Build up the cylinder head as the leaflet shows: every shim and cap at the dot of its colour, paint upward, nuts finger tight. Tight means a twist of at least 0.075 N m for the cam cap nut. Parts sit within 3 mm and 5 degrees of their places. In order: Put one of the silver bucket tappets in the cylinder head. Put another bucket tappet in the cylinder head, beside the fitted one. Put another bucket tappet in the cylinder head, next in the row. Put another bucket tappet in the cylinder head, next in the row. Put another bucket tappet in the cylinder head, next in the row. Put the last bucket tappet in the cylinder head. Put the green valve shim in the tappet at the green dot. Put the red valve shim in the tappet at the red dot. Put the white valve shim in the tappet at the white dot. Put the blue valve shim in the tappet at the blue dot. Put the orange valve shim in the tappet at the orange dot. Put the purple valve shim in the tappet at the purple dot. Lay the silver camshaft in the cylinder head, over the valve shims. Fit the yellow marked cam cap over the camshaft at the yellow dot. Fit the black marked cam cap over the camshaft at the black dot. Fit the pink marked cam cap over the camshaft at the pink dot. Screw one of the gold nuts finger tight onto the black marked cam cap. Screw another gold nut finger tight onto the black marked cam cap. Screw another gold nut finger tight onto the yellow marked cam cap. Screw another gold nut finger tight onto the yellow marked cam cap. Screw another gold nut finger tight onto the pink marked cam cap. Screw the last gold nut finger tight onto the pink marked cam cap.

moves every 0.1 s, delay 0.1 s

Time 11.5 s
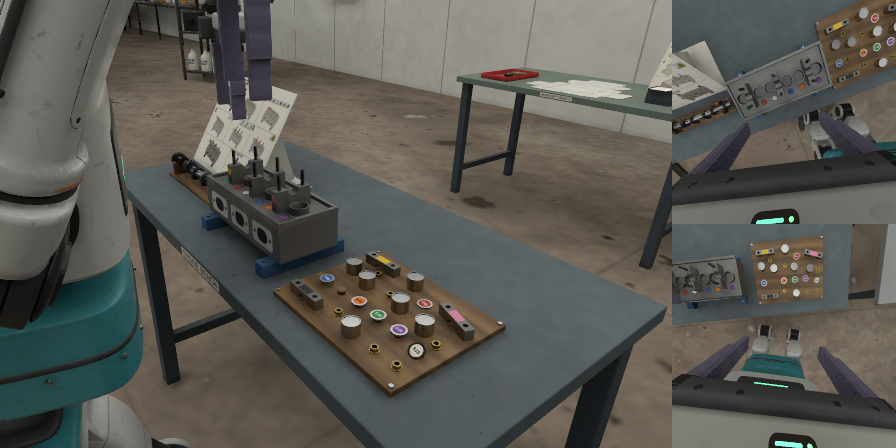C526 R473531407500600500538501408128e474480334 L451557492500600500538500408128e377501502

hold
R500497500 L500497500
R500490500e500491500 L500490500e500491500
R500482500e500482500 L500482500e500482500
R500477500e500478500 L500477500e500478500
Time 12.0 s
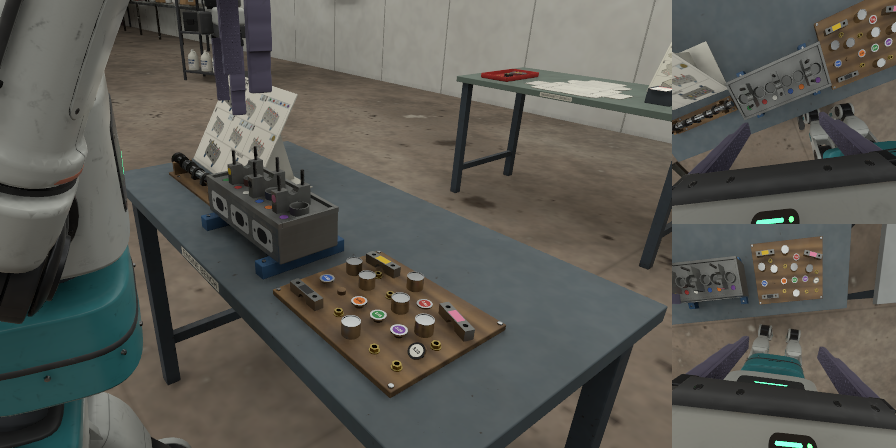C526 R473526407500600501538501408128e473476334 L451552492500600500538500408128e377497502

R500478500e500479501 L500477500e500478499
R500481500e500480500 L500481500e500480500
R500487500e501483499 L500488500e500484501
hold
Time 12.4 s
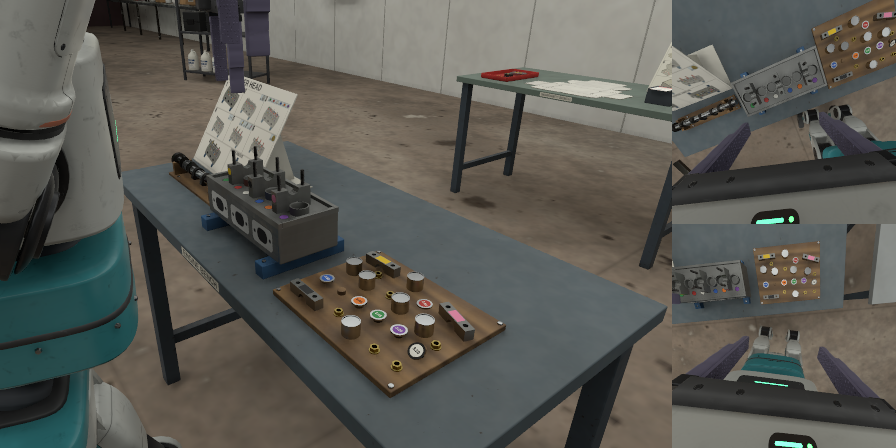C526 R473518407500600500538501408128e473469334 L451545492500600500538500408128e377490502

hold
hold
hold
hold
R500500500 B500500501
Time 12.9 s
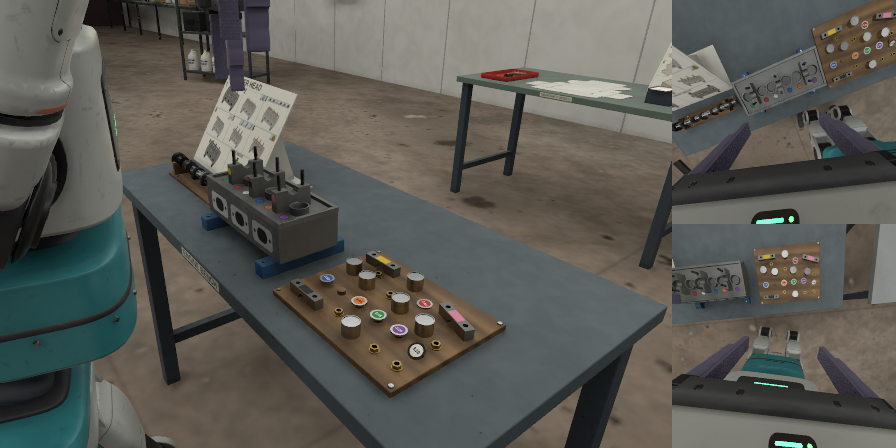C526 R473518407500600500538501408128e474467334 L451544492500600500538500408128e377488502

B500500505
B500500511
B500500518
B500500525
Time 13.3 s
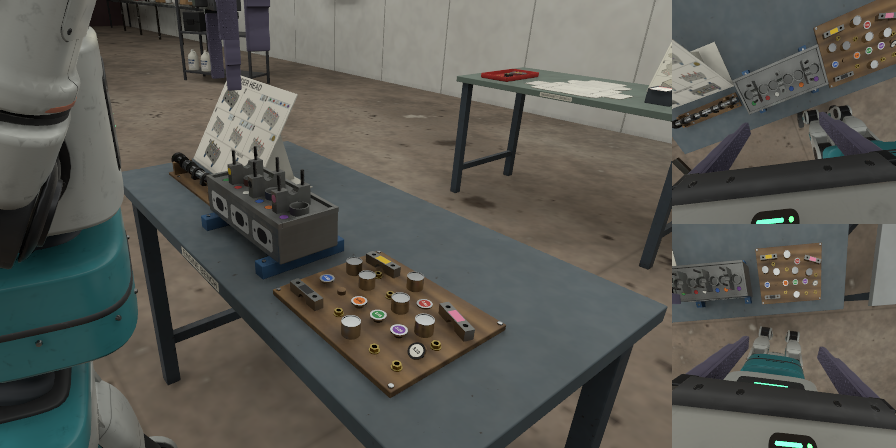C526 R472518409500600500540501409128e474467335 L449544493500600500541500409128e375488502

L499500500 B500500531
B500500537
B500500543
B500500549
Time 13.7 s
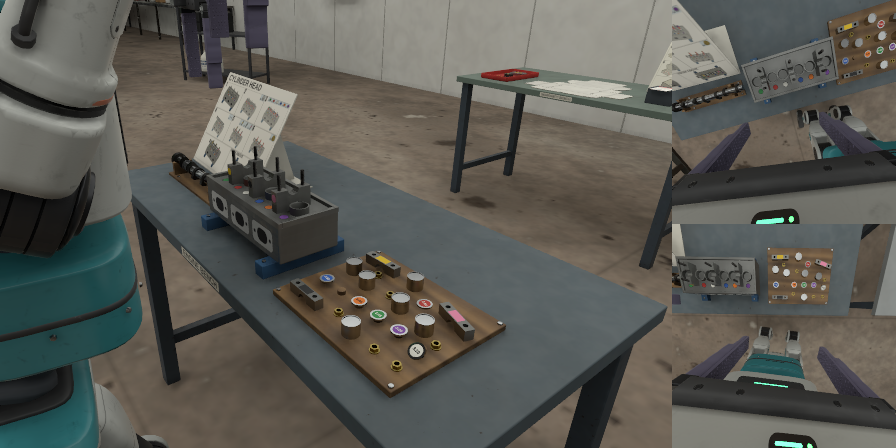C526 R469518417500600500551501414128e480467345 L435544498500600500551500414128e360488498

R499500501 B500500554
L499500501 B500500559
B500500564
B500500568
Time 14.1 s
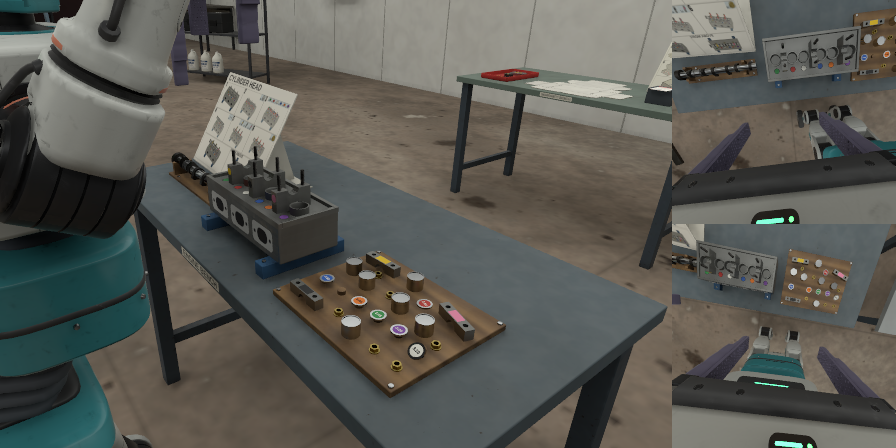C526 R461518429500600500566500425128e485467360 L413544502500600500566500425128e340488488

B500500571
B500500575
B500500578
B500500580
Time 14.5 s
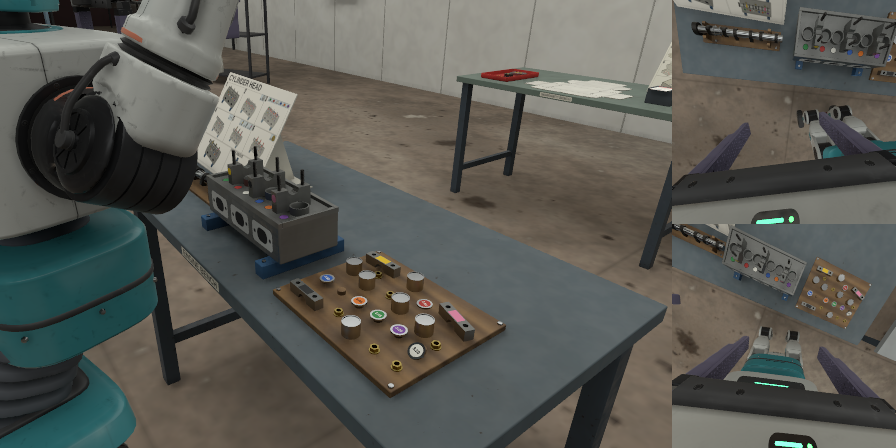C526 R450518440500600500579500439128e487467374 L389544502500600500579500439128e323488477

B500500581
B500500582
B500500583
B500500583
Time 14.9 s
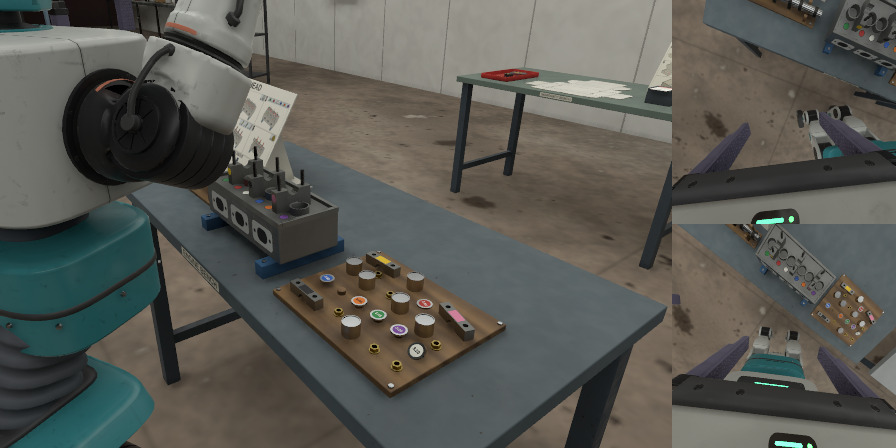C526 R434518450500600500592500461128e487467396 L359544495500600500592500461128e301488454

B500500583
B500500582
B500500580
B500500578
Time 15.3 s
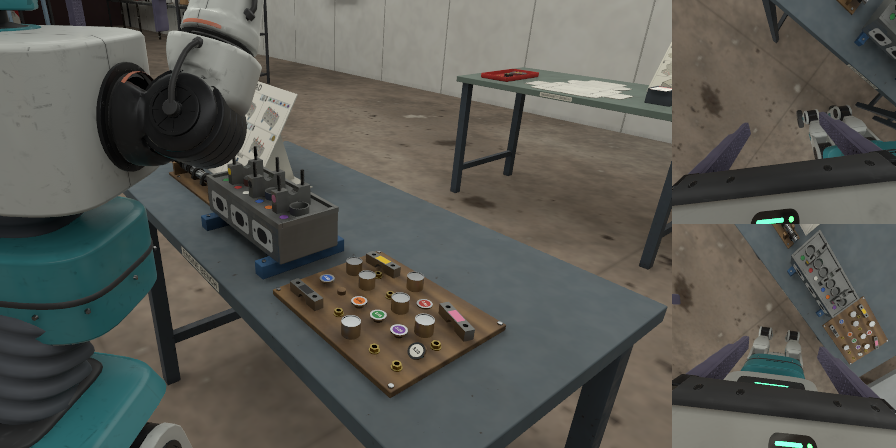C526 R413518457500600500599500488128e478467421 L329544479500600500599500489128e284488419

B500500575
B500500572
B500500569
B500500565
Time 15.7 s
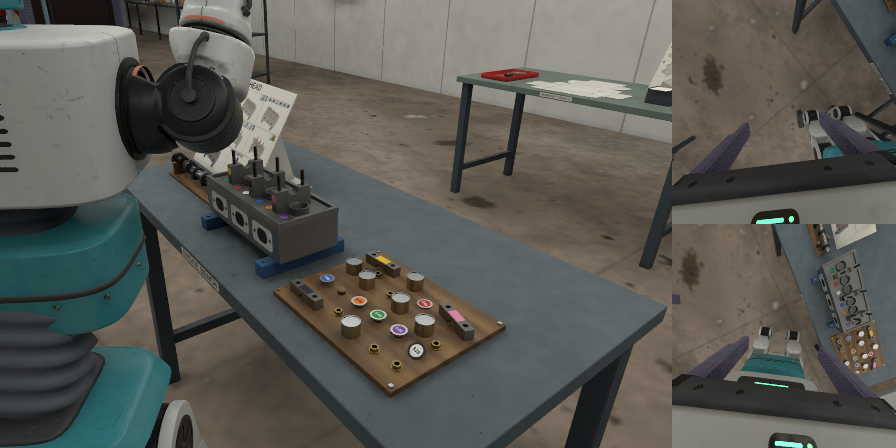C526 R396518457500600500599500511128e467467438 L309544460500600500599500511128e278488392

B500500560
B500500555
B500500550
B500500545
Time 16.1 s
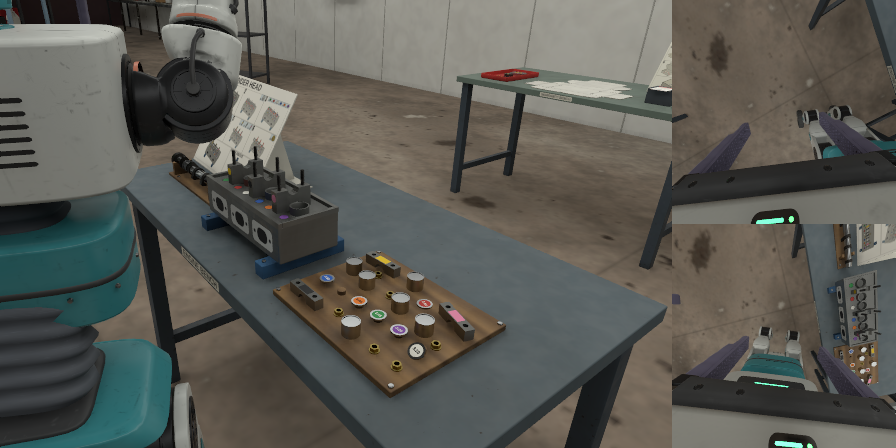C526 R383518455500600500596500528128e456467448 L297544443500600500596500528128e278488371

B500500539
L501500500 B500500533
R501500501 B500500526
B500500520
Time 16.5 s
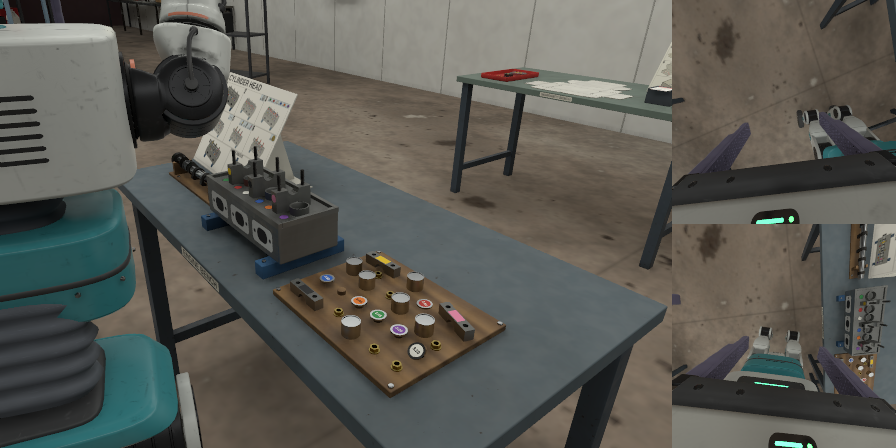C526 R376518453500600500593500538128e449467453 L291544431500600500593500538128e280488358

L500500501 B500500513
L500500501 B500500507
B504500502
B514500500
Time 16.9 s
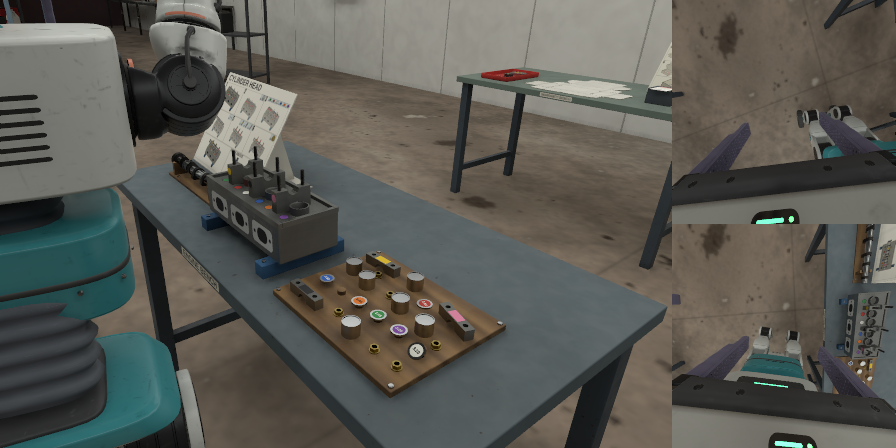C526 R374518453500600500592500540128e447467455 L290544429500600500592500540128e281488355

L500500502 B527500500
R499501503 L499501503 B540500500
B550500500
B556500500
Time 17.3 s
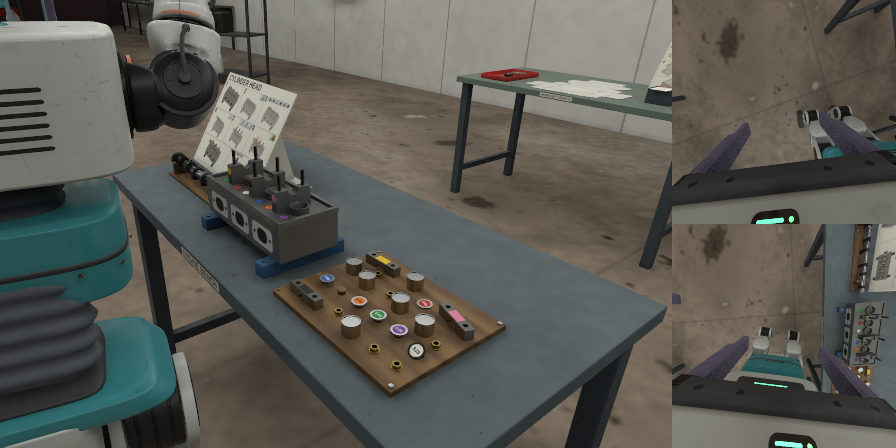C526 R367518468499600500592501540128e441467470 L283544444500600500592500540128e274488370

B560500500
B561500500
B558500500
B551500500
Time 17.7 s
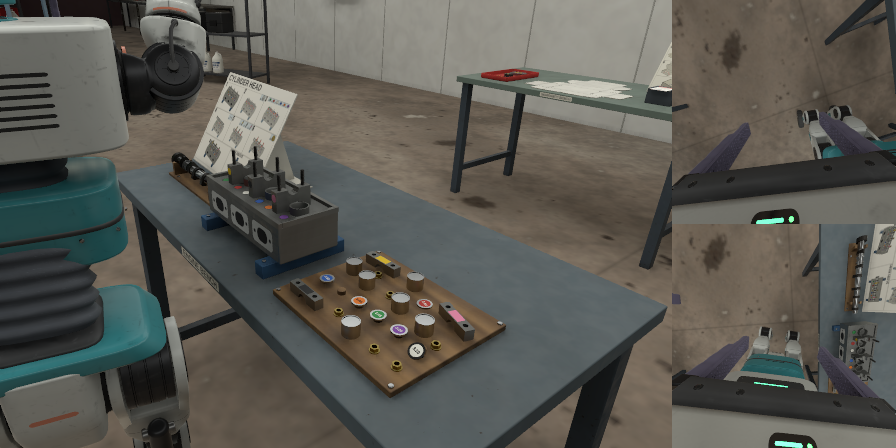C526 R357518492500600500592501540128e430467494 L272544469500600500592500540128e264488395

B542500500
B531500500
B519500500
hold
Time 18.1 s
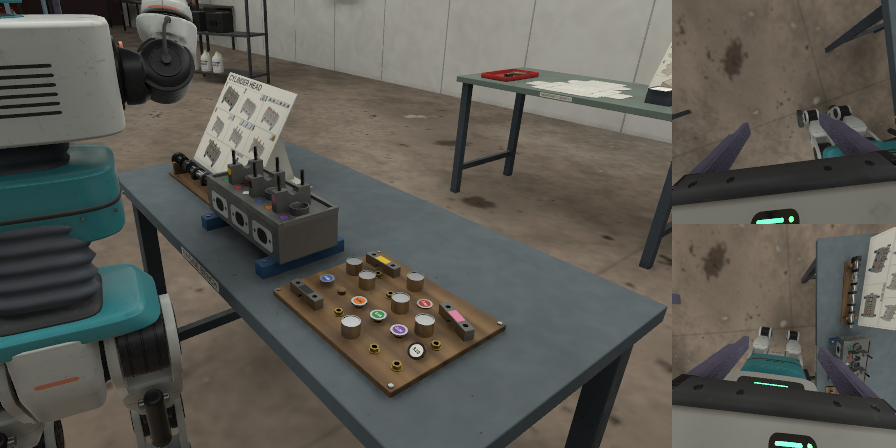C526 R351518506500600499592501540128e424467508 L266544482500600500592500540128e258488408

B500500495
B498500487
B499500478
B501500469
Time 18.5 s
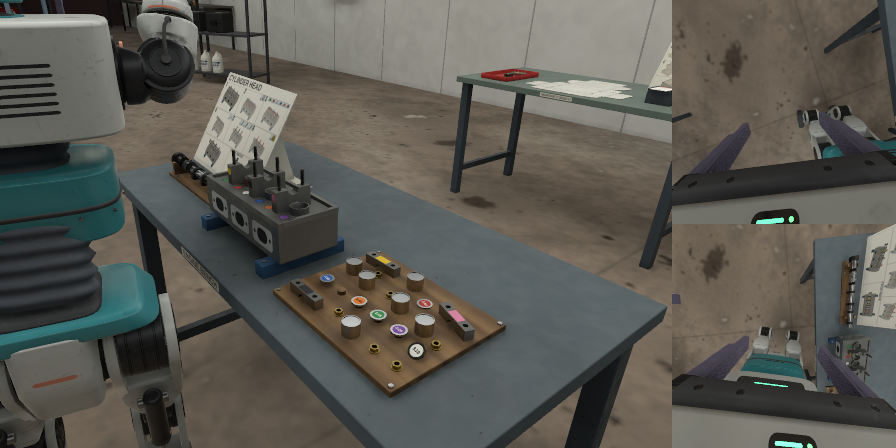C526 R353518506500600500593500538128e426467507 L268544484500600500593500538128e257488410

L500500501 B501500461
B501500455
R501500500 L501500501 B500500448
B500500442
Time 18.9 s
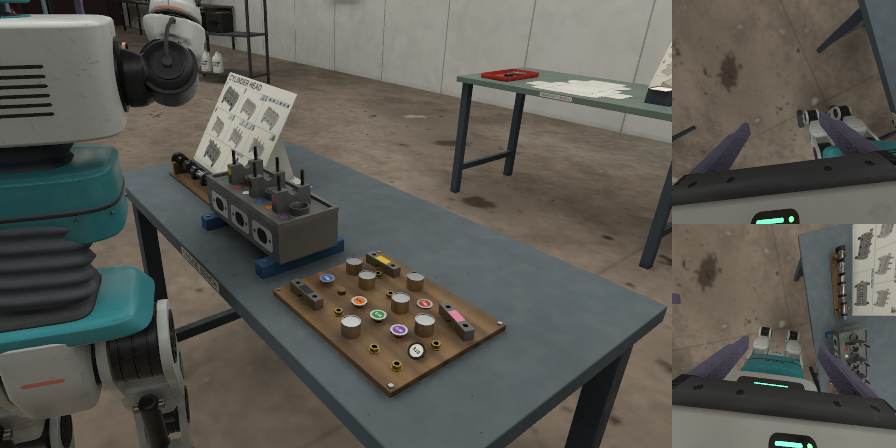C526 R362518509500600500597501526128e434467501 L275544498500600500597500526128e255488424

B500500436
B500500431
B500500427
B500500424
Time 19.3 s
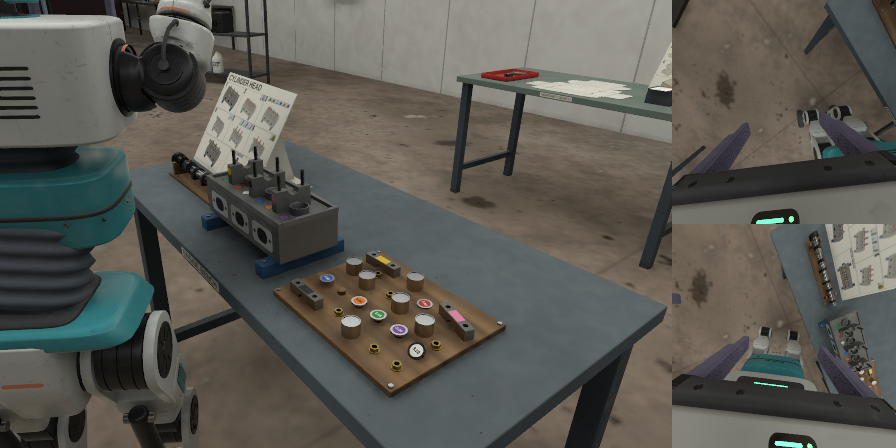C526 R380518510499600500600501503128e449467485 L293544520500600500600500503128e257488455

B500500421
B500500419
B500500419
B500500419
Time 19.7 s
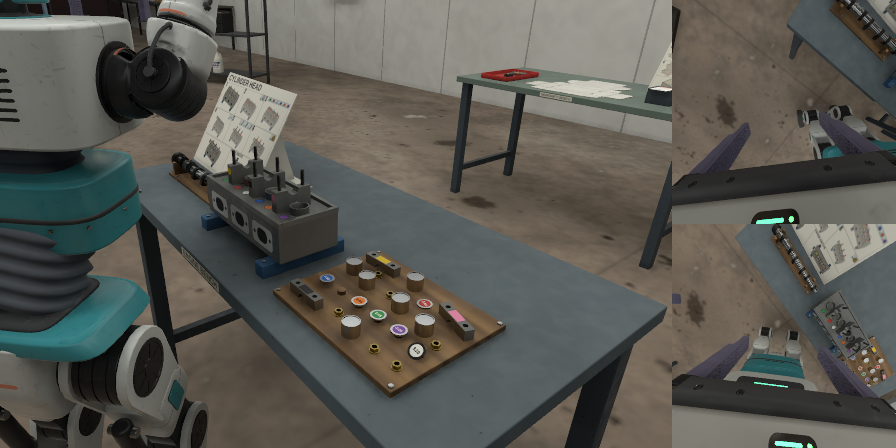C526 R396518508499600500598501481128e457467471 L313544537500600500598500481128e263488477

B500500420
B500500422
B500500425
B500500428
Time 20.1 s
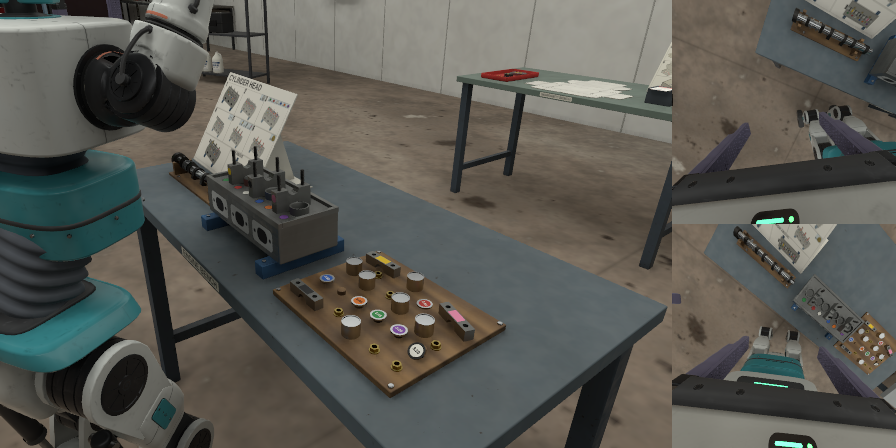C526 R415518501499600500590501456128e464467446 L343544550500600500590500456128e281488510

B500500432
B500500438
B500500444
B500500450
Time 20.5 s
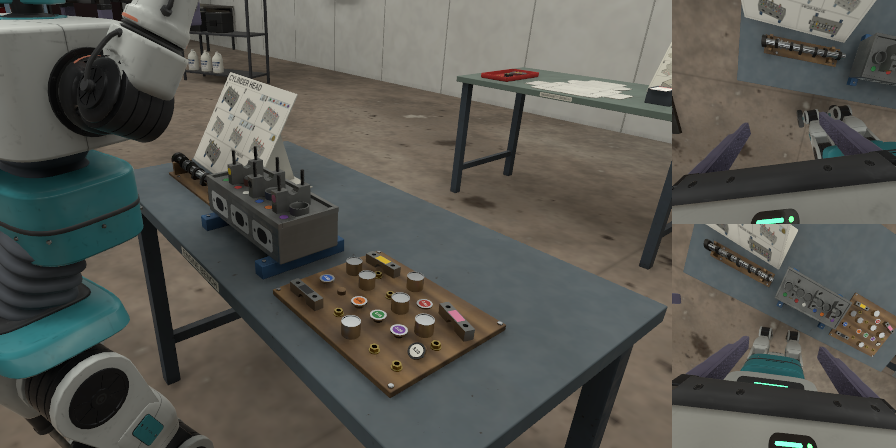C526 R428518492499600500579501439128e465467429 L367544555500600500579500439128e298488527

B500500457
B500500465
L499500500 B500500473
B500500481
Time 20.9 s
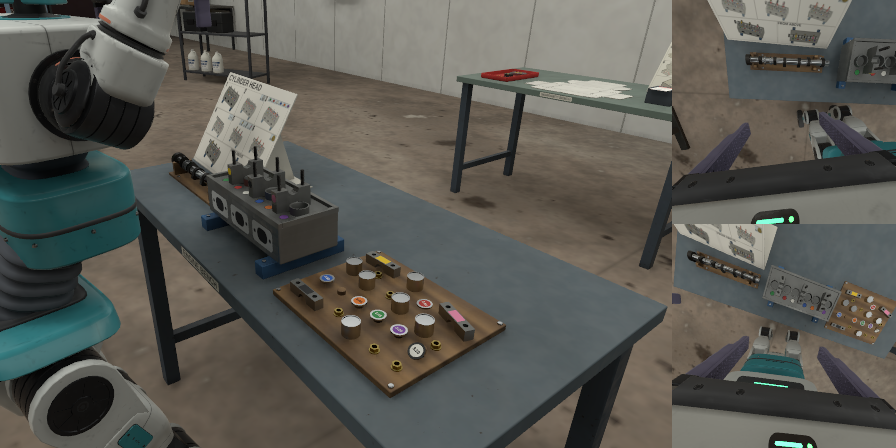C526 R434518486499600500572501431128e464467419 L380544555500600500572500431128e308488536

B500500489
R499500501 L499500500
hold
hold
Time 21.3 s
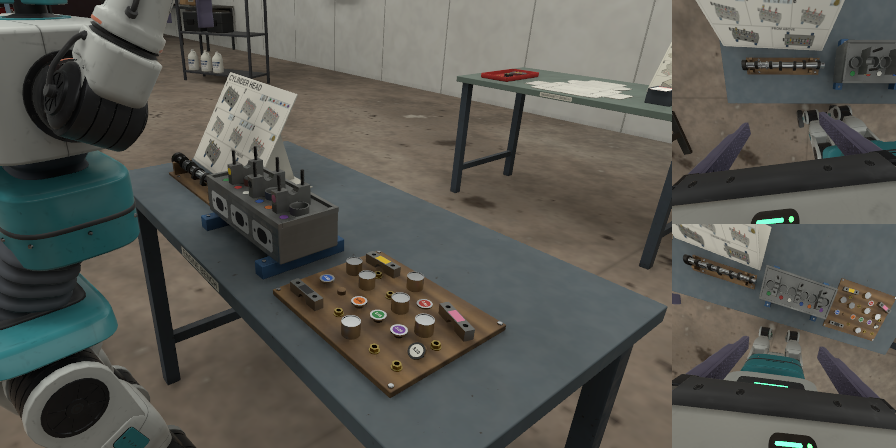C526 R434518485500600500571501429128e463467418 L382544555500600500571500429128e310488537

hold
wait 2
L501500501
L503501503501501498500
L505502505503502496500
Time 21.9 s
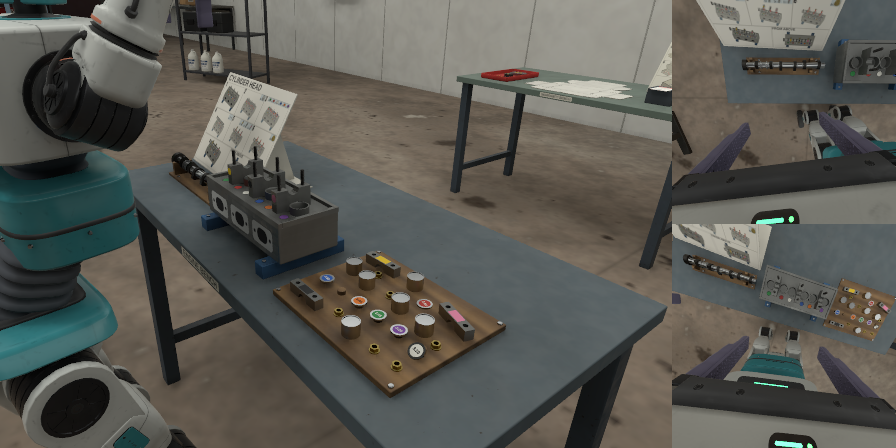C526 R434518485500600500571501429128e463467418 L383544556501600501570500429128e310488537

L507502508504503495500
L509502510505505494500
L512502512506506493500
L515501514508506491500
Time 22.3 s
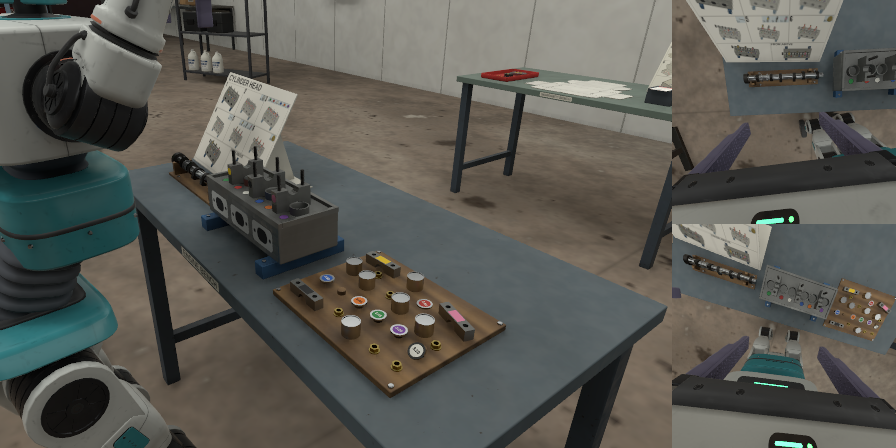C526 R434518485500600500571501429128e463467418 L386545559509599507566499425128e308490538

L517500516509507490500e491508501
L519498517510508488500e490510500
L522495518512509487500
L525493519514510486500
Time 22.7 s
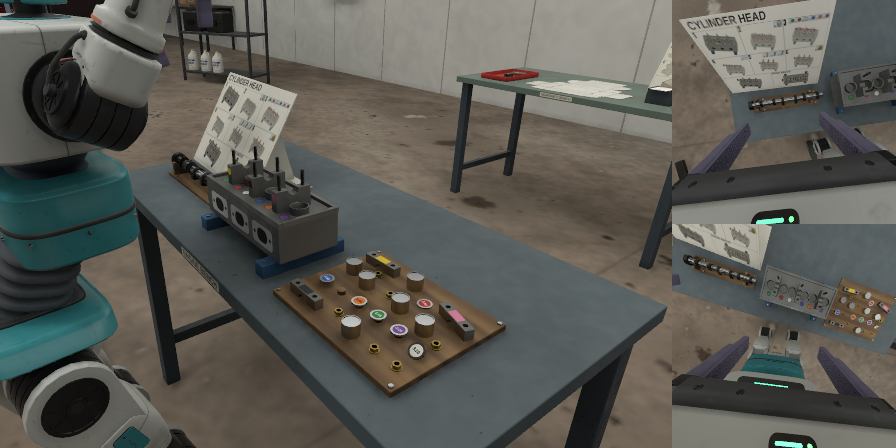C526 R435518485500600500571501429128e463468418 L395544568529594520555501417128e304496539

L527489520515510485500
L528485520516509484500
L529480519517509482500e488519502
L529475517518508481500e488520502
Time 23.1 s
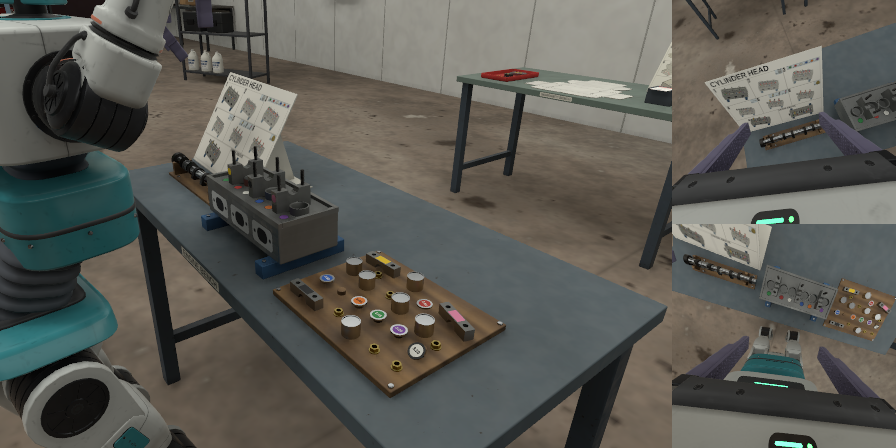C526 R434518485500600500571501429128e463467418 L408538576554577535544510411128e299503540

L528471515518507479500e489523503
L526470512515505478500e491525504
L524469509512503477500e492525504
L521469505509502476500e492524503
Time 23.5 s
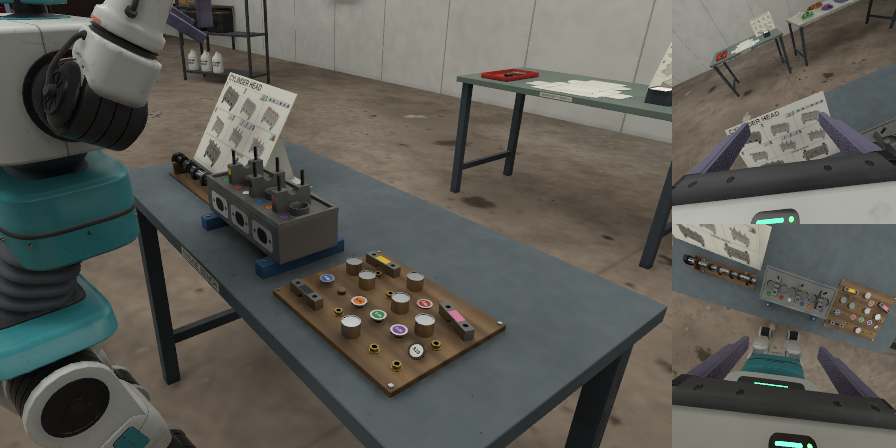C526 R434518485500600500571501429128e463467418 L419525582577546545542517411128e295513541

L518472501505502475500e495523503
L515477498500503476500e495523503
L512481495497504477500e498522503
L511486492495505478500e498519502
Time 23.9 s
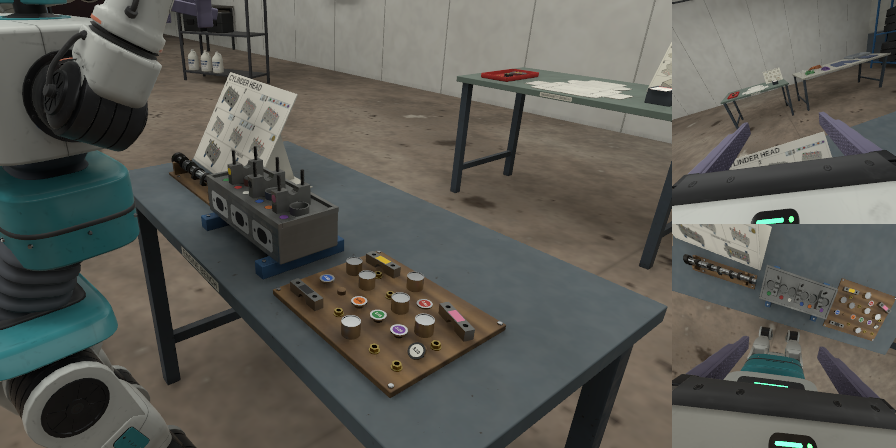C526 R434518485500600500571501429128e463467418 L426515582589518543543506410128e294519542

L510491490494507481500e498518502
L508496488494508484500e500516502
L507500487495508488500e499515502
L506503486498509491500e501514502
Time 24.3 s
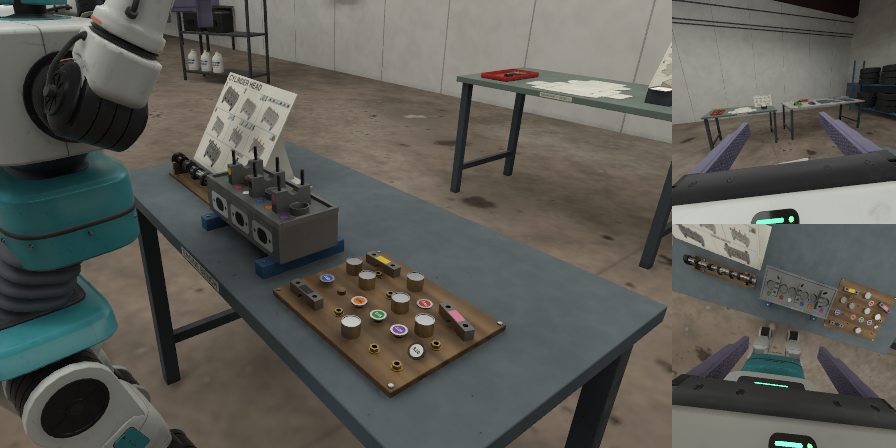C526 R434518485500600500571501429128e463467418 L430512576595495531530487406128e293529543

L505507488501508494500e501513502
L505510491505507498500e501510500
L504513493508506501500e501507502
L503517494511506503500e501507502
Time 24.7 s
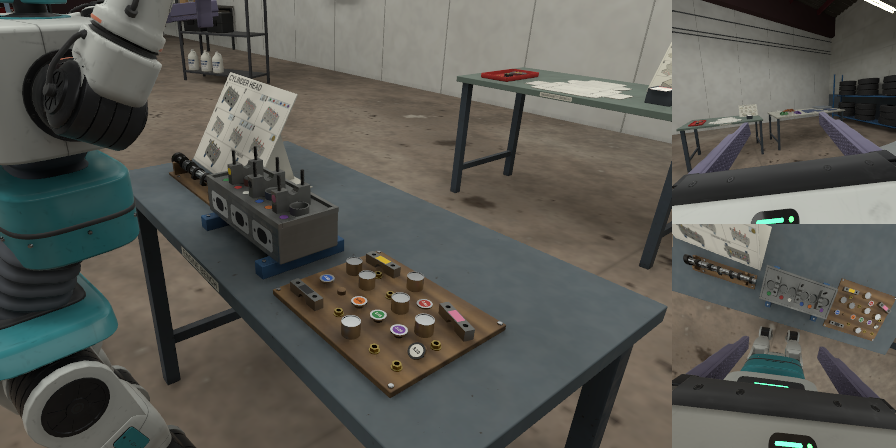C526 R434518485500600500571501429128e463467418 L432515572597489521520490403128e293532544

L502518495516505504500e502507502
L503521494521505506500e501508502
L503524490529507509500
L504530482542512512500
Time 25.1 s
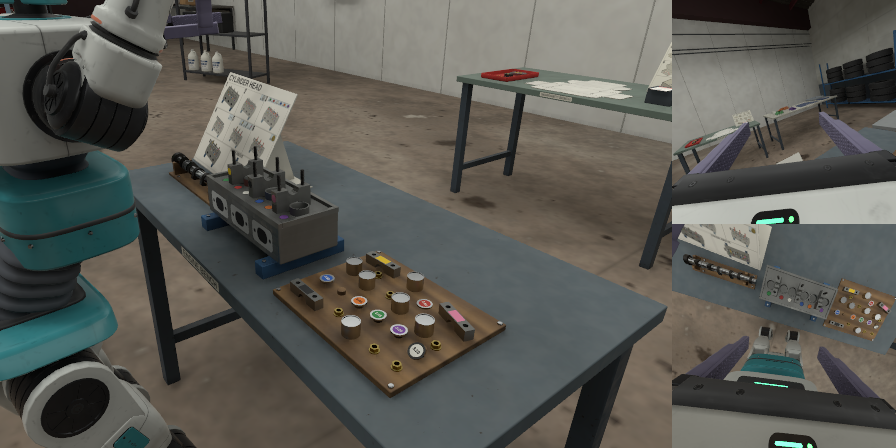C526 R434518485500600500571501429128e463467418 L433525568599493508509524403128e294537544

L504530477546515512500e506511506
L502524475547516509500e506508505
L500521474546518506500e507507506
L499522474545519504500e510505507
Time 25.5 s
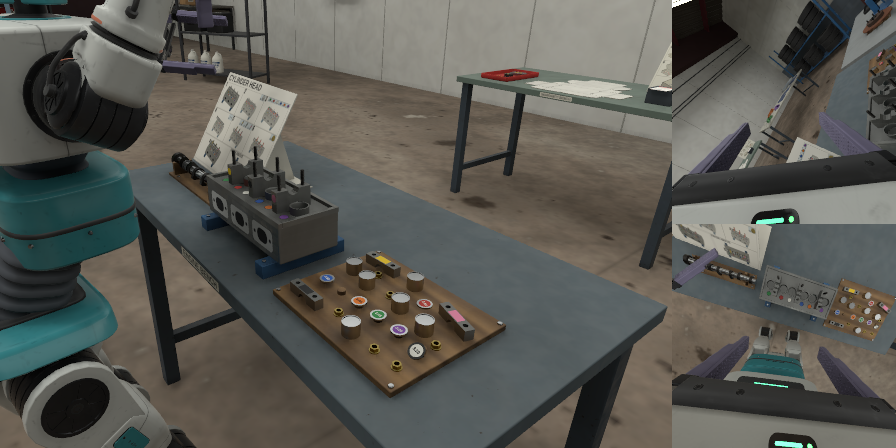C526 R434518485500600500571501429128e463467418 L434536557598511484482581444128e297541547

L497521476544521503500e511504508
L495523479542522503500e511504508
L493524482541523502500e511502508
L491526486540524502500e513497509
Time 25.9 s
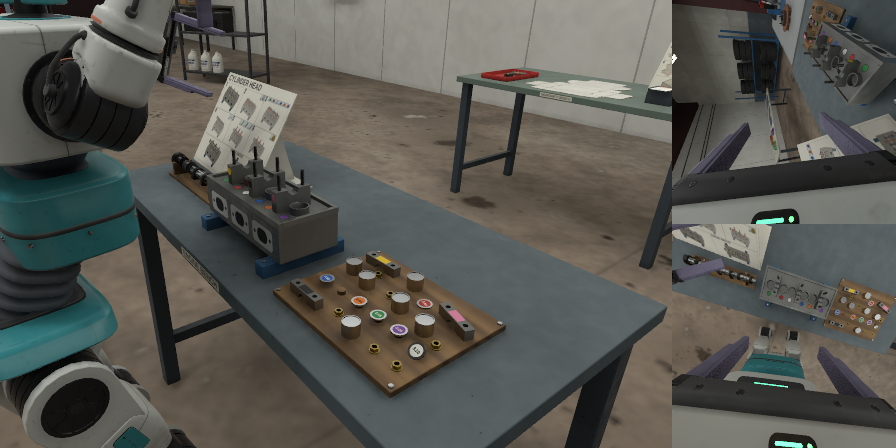C526 R434518485500600500571500429128e463467418 L433545549590528468471596504128e301542550

L488525490539524502500e512495508
L486524494537525502500e513496508
L484524498535526503500e513495508
L483522502533526504500e513492508
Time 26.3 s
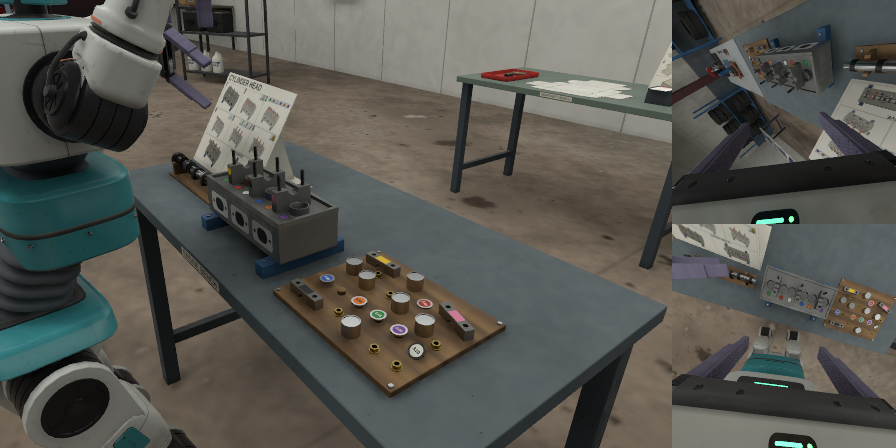C526 R434518485500600500571501429128e463467418 L427556545575553460483574565128e306541553

L482519505530526504500e512492507
L481517509528526505500e512491507
L479515512526525506500e511489506
Re501500500 L478511514524524507500e510488505
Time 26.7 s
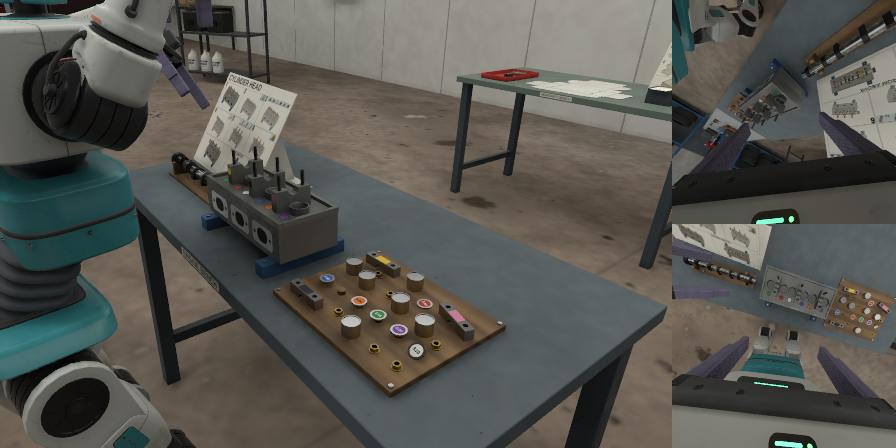C526 R434518485500600500571500429128e463467418 L418565549553577465516532593128e312536557

L477508515522523507500e509488503
L478505516520522508500e508489503
L478503517518521508500e509488503
L478500517516519509500e507487502
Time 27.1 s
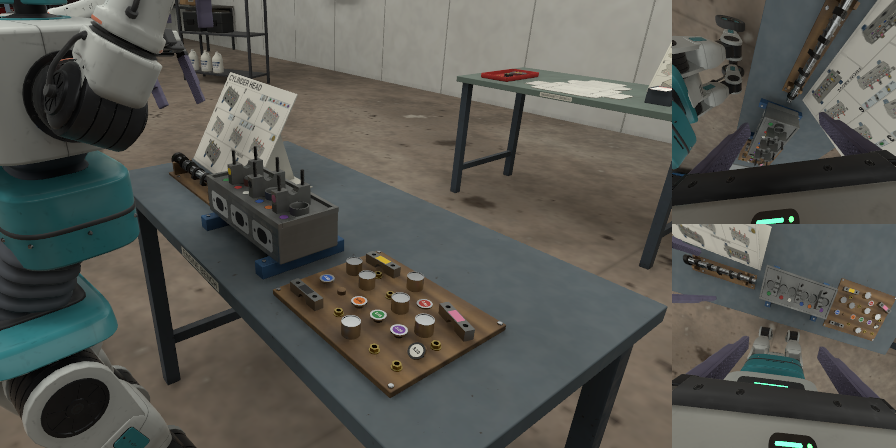C526 R434518485500600500571501429128e463467418 L408568556533591477546506589128e316531558

L478498517514517509500e506486501
L480496516512516509500e506488501
L481495515510515508500e506491501
L482495514508513508500e504490500
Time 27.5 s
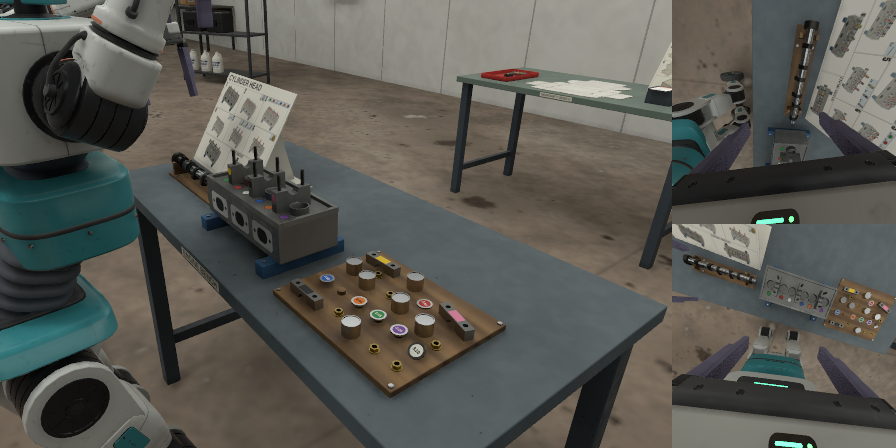C526 R435518485500600500571501429128e463468418 L399566563516598488566498575128e318526558

L483494513508511508500e504490500
L485493510507509507500e503492500
L488494508505508506500e503493500
L490495507504506505500e501493499
